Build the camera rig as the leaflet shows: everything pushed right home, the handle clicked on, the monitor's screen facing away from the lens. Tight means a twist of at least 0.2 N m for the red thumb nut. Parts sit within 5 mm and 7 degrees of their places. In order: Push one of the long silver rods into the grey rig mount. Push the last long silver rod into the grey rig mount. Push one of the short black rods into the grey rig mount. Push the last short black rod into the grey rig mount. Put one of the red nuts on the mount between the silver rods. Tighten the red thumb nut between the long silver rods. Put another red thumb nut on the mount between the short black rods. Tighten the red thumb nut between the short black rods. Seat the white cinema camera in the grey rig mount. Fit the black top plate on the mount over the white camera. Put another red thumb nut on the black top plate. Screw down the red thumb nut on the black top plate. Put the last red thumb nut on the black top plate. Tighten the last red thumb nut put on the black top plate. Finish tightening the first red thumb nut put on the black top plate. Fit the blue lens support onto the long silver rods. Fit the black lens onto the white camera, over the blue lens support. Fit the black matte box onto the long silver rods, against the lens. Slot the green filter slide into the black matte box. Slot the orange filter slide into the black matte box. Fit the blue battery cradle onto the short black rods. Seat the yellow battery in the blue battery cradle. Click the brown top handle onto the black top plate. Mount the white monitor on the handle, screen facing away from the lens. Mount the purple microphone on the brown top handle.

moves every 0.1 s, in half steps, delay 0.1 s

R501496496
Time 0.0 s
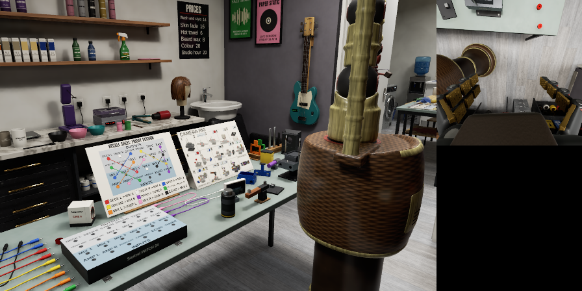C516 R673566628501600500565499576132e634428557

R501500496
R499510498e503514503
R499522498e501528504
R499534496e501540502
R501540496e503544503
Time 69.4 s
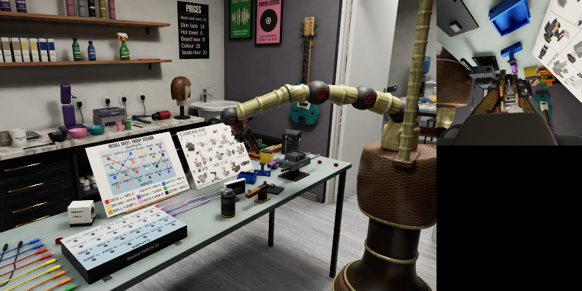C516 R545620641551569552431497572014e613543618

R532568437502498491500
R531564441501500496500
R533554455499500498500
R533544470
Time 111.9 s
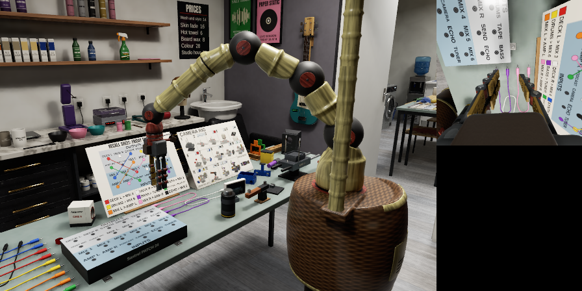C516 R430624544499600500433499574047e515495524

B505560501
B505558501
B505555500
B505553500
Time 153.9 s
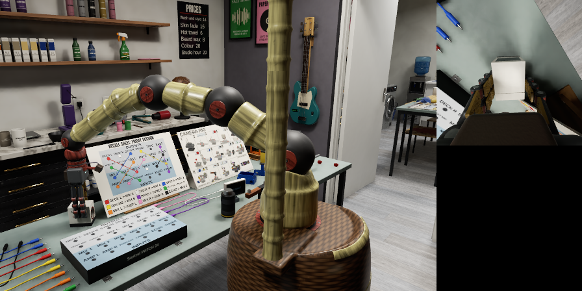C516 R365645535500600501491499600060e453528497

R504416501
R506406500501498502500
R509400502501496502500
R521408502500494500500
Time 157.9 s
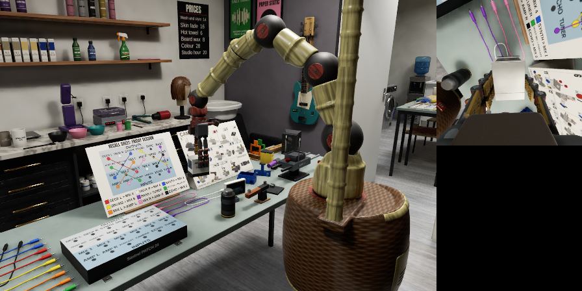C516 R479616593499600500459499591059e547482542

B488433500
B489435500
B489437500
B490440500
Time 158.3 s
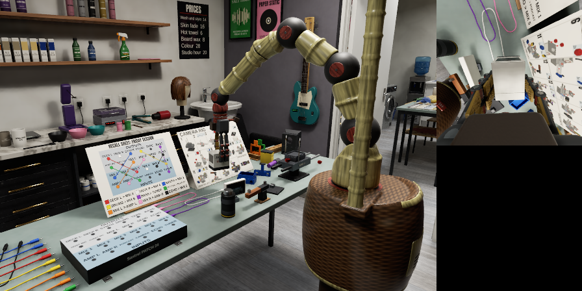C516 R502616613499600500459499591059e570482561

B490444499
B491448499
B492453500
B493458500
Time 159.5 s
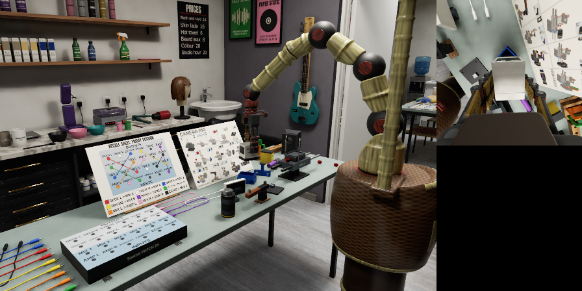C516 R538616643499600500459500591059e606482592

R515468502500498500500
R526448505501494502500
R535432507501492502500
R542416509500492500500
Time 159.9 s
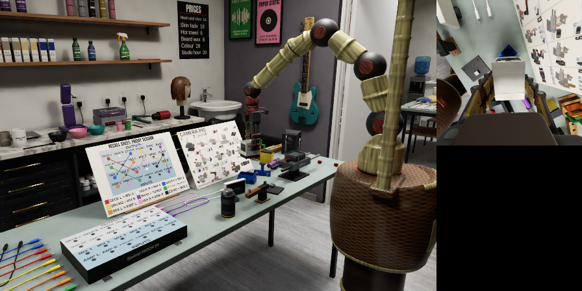C516 R540611644499600501457499590059e609479590

R546406510498490499500
R549402511498490501500
R551406510500490500500
R562420512500488500500
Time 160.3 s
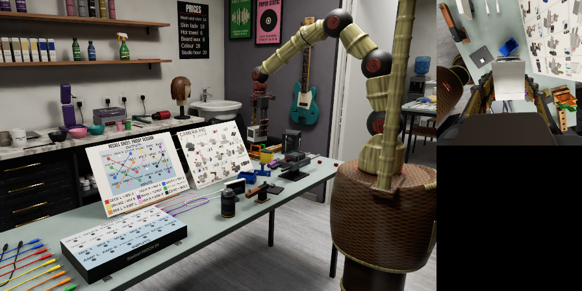C516 R551590646499600500450499586059e623469583

R571436515500488500500
R584456518499490498500
R591472520499490498500
R600486521499488498500
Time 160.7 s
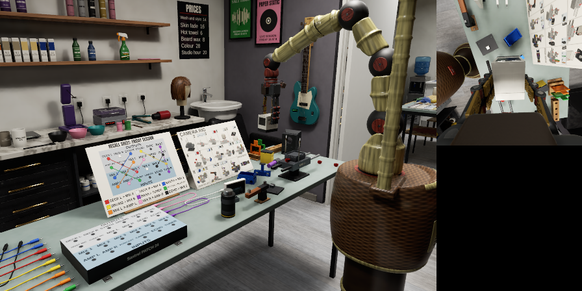C516 R564579649499600500443499582059e632465579

R604490522502488499500
R602494521502490499500
R595498519499490498500
R579514515499490498500
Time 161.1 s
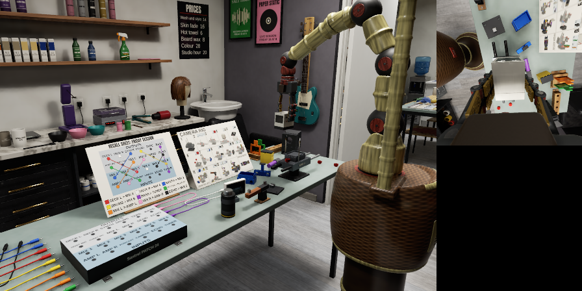C516 R586578654499600501437498577059e642462575

R560534512499492498500
R538558508499494498500
R520574505
R508580500502498499500
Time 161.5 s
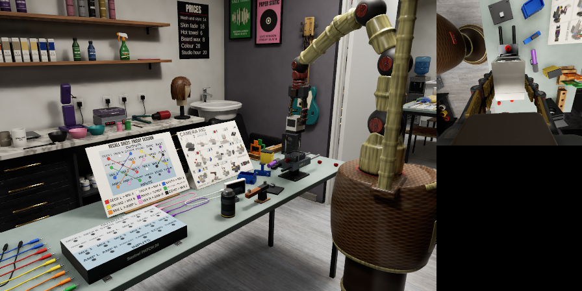C516 R599586657499600500432499573059e644463577

R503576497
R501560496
R501544496
R499524498
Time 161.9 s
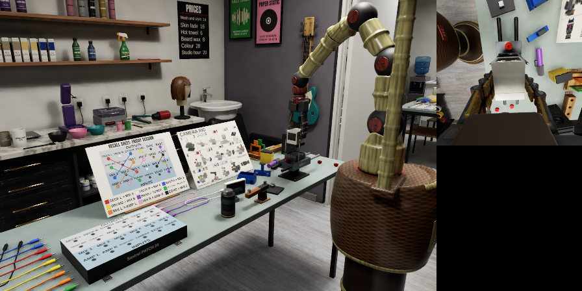C516 R600603657500600501431499572059e640467585

R499512498
hold
hold
hold
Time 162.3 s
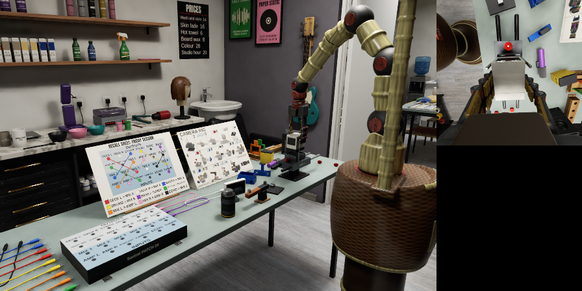C516 R600608657500600501431499573059e639469587

R501494498
hold
hold
R501494498
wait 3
R499496498498500501500
R500500500496500499500
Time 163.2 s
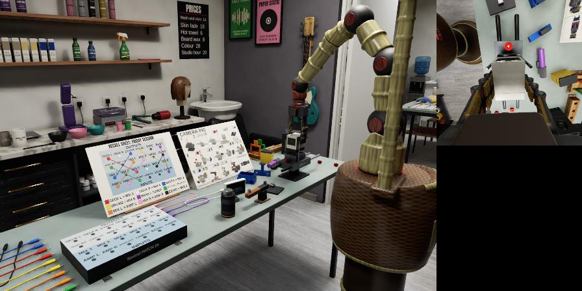C516 R600608657500600501431499573059e639469587

R502504499494500500500
R502504499494500502500
R502504501494500502500
R502504501494500500500
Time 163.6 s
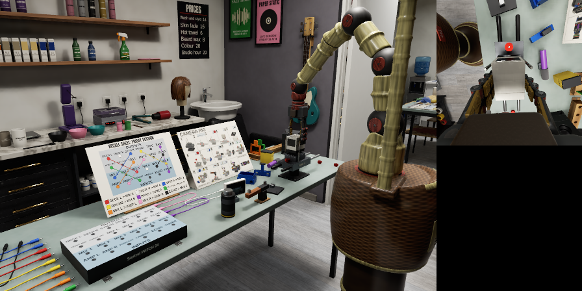C516 R600610657500600497431502573059e638470590

R502504499496500499500
R502504499498500499500
R502502499
R501498502
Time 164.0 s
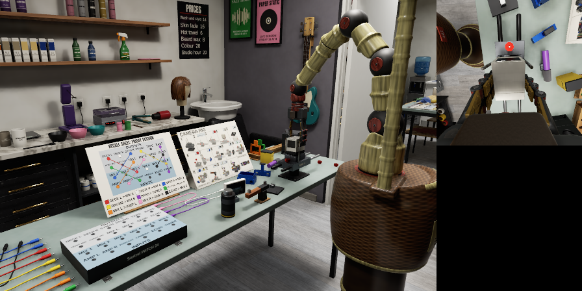C516 R600613658501600494431505572059e637472594

R501496504
R501496502502500501500
R501498498507500502500
R502496493509500502500
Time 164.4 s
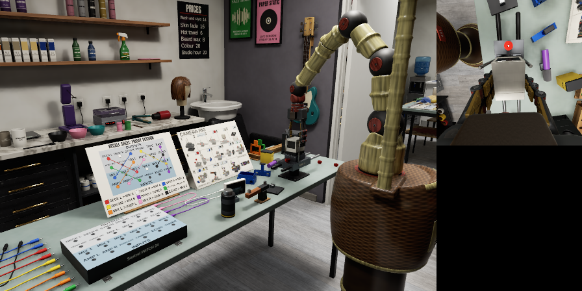C516 R600614659500600495431504572060e637472593

R502496491511500501500
R500500494
R501504496
R501508496
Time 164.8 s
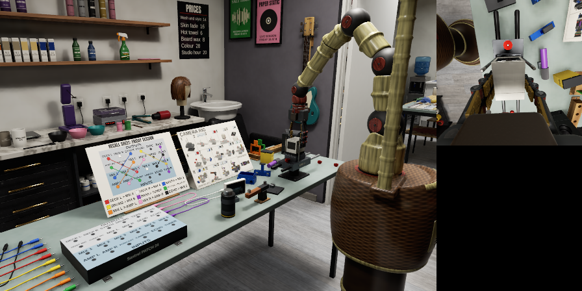C516 R601614658500600501431499573060e637471591

R501512496
hold
R502494499
hold
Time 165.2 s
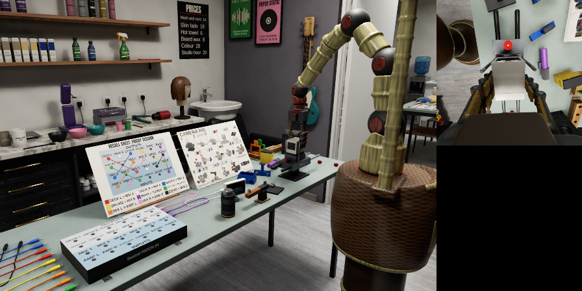C516 R600615658500600501431499573060e637471591

hold
hold
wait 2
R502498499500500500517
hold
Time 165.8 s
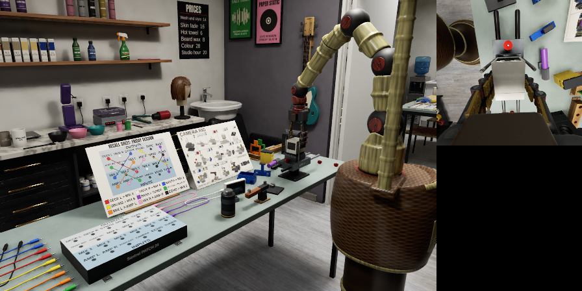C516 R600615658500600501431500572060e637471591

hold
hold
hold
hold
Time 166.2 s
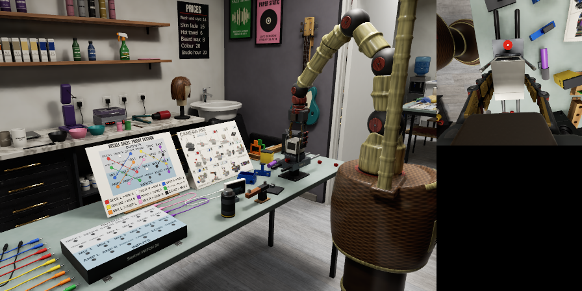C516 R601615658500600501431500572071e637471591

hold
hold
R501496498
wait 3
R501490498
R501480498
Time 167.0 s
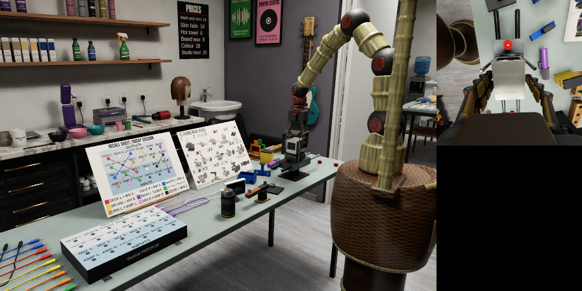C516 R601615658500600500431500573077e637471591

R501466498
R501458498
R501448498
R499444498
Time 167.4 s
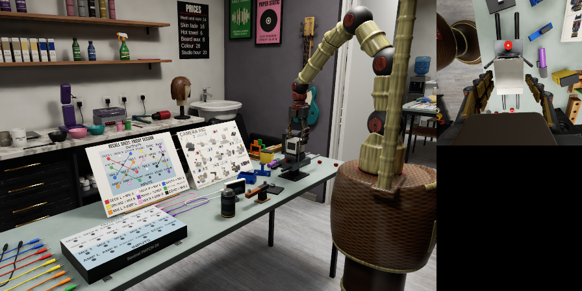C516 R601609658500600501431499573077e639469588

R499444496
R496450493500500500540
R489458482500498500540
R479468471500498500540
